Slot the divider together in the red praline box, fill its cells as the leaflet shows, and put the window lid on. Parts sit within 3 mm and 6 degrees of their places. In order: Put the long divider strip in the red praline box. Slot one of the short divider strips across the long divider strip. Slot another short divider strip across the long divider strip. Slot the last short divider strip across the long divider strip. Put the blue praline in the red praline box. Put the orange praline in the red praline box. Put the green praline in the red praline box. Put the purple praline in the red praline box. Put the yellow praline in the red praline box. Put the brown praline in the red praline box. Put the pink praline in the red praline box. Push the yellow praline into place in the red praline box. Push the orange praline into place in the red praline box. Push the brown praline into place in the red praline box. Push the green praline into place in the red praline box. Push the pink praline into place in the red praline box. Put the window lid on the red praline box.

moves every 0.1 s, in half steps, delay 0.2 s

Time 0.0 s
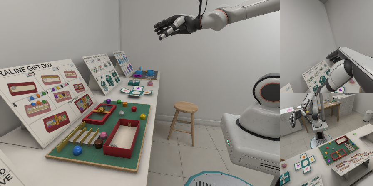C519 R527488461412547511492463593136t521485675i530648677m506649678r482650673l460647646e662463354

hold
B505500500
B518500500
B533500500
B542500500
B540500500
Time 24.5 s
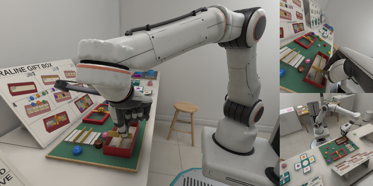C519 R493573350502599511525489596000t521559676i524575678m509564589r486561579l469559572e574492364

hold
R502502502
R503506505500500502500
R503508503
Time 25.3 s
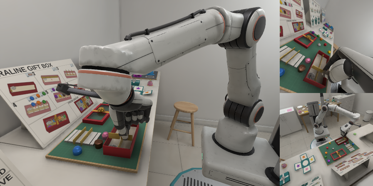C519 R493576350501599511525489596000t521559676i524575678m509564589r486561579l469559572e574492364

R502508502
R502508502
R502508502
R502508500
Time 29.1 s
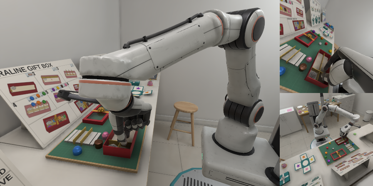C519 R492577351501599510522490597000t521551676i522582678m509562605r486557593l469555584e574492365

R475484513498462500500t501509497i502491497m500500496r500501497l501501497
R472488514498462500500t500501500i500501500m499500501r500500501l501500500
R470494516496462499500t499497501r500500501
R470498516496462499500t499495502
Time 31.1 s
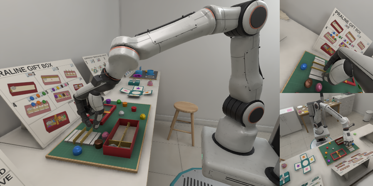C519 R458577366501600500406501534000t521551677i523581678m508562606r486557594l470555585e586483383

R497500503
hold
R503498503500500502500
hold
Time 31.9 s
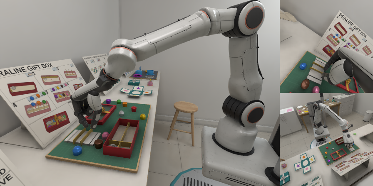C519 R456578367500600499403501526000t521551677i523581678m508562606r486557594l470555585e585483384

R502516500
R502514500
R502514500
R504508501
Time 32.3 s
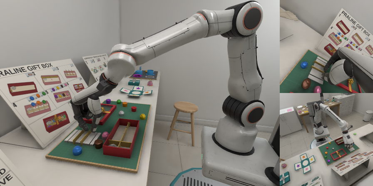C519 R456583366501600499403501525000t521551677i523581678m508562606r486557594l470555585e584484384

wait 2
Rt500502500
Rt500505500i500497501
Rt500506500
Rt500505500i500495500
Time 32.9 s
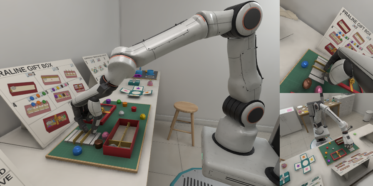C519 R456584366501600499403501525000t521551677i523581678m508562606r486557594l470555585e584484384

Rt500505500i500494500
Rt501510497i502487496m501499498r500500499l500500499
Rt503523490i505474489m501499495r500500496l500500496
Rt504535483i507464481l501501496
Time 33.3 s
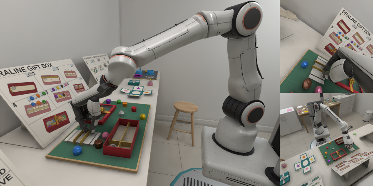C519 R455583366500600499403501525000t521557677i523578679m508562606r486557594l470555585e584484384

Rm500500495r500500496l501501496
Rt503534484i504465482m500500495r500500496l501501496
R503486503r500500496
R505468503t505534484m500500496r500501496l500501497
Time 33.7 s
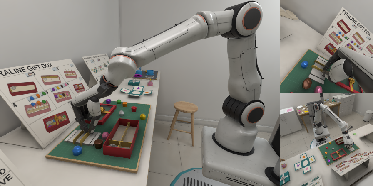C519 R456584366500600499403501525000t521559676i524575678m509562600r486557589l470556580e584484384

R512458501502510500500m500500496r499501496l500501497
R519468496502524500500
R524476495502532500500m500500496r499501496l500501497
R528478496502534500500
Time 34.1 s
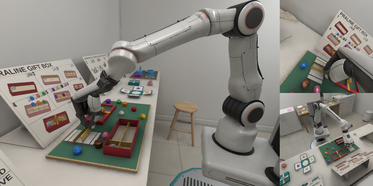C519 R457578366500600499405500531000t521559676i524575678m509562594r486558584l470558576e587483383

R530480496504534501500m500501497r500502498l500501498
R530484496504536501500
R530488496504536501500m500502498r500502499l500501499
R531490497504536501500
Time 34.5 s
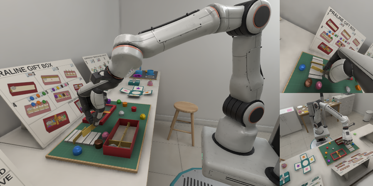C519 R464573365498600501418498557000t521560676i524575678m509563590r486559581l469559573e589482381

R531492497502536498500
R532496495502534498500
R534500495504536499500
R534500495504536499500
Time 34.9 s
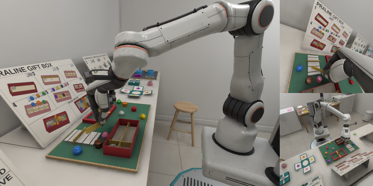C519 R470572365497600503436496577000t521560676i524575678m509564589r486560580l469560572e589482379

R534500495502536500500
R533500497502536500500
R533500497502536498500
R534500495502534498500
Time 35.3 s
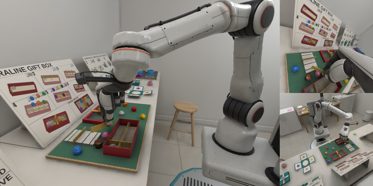C519 R477572364497600505460494591000t521560676i524575678m509564589r486560580l469560572e587483376

R534500495504536499500
R534500495504536499500
R531502497502536498500
R533502497502536500500
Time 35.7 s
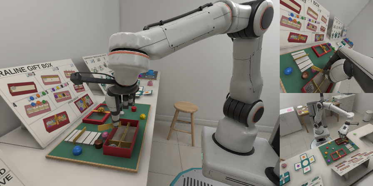C519 R484572362498600508482492598000t521560676i524575678m509564589r486560580l469560572e584485373

R533502497502536500500t507534485r500501499
R531504497502536498500
R527506498502532498500
R523508499502526498500
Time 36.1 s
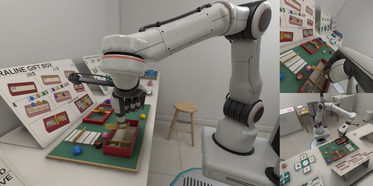C519 R491572361499600510512491599000t521559676i524575678m509564589r486561579l469560572e581487371

R516504500502516500500
hold
R502500500498502498500
hold
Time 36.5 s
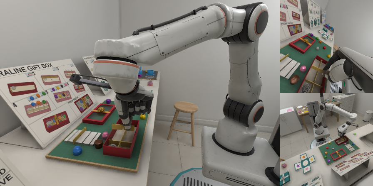C519 R495573361499599511525489596000t521559676i524575678m509564589r486561579l469560572e579488370

R502498502
hold
hold
R502500500
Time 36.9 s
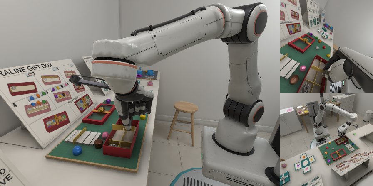C519 R495573361501599510525490596000t521559676i524575678m509564589r486561579l469560572e578488370

R504504501502504502500
R506508501502506502500
R504510501
R502510502
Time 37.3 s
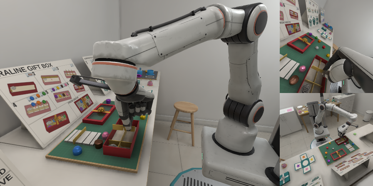C519 R495575361500599511528489595000t521559676i524575678m509564589r486561579l469560572e578488370

R502510502
R502508500
R502508500
R502510500
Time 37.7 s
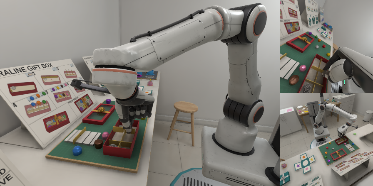C519 R495577361500599511528489595000t521559676i524575678m509564589r486561579l469560572e577489369

R502510502
R502510502
R502510500
R502510500
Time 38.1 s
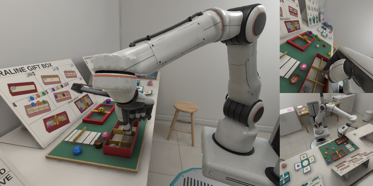C519 R495579361500599511528489595000t521559676i524575678m509564589r486561579l469560572e577489369

R502510500t508534484
R502510502
R502508502
R502506500
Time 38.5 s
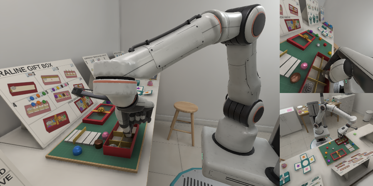C519 R495582361500599511528489595000t522559676i524575678m509564589r486561579l469560572e576490369

hold
hold
hold
Rt506530487i505470486
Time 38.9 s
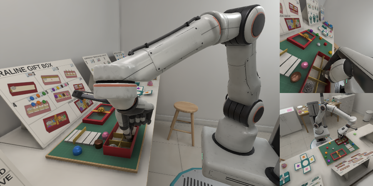C519 R495583361500599511528489595000t522559676i524575678m509564589r486561579l469560572e576490368

Rt503513495i502487495
Rt500499500i499500500
Rt500499500i499501500
Rt500499500i500501500
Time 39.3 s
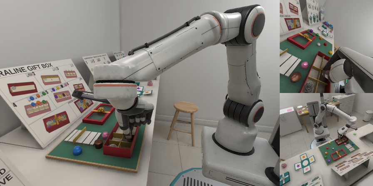C519 R495583361500599511528489595000t521558676i523577678m509564589r486561579l469560572e576490368

Rt500499500i500502500
Rt501496500i500504500m500500501r500500501l500500501
Rt501493500i499506499m500500503r500499502l500499502
Rm500498510r500497509l501497507
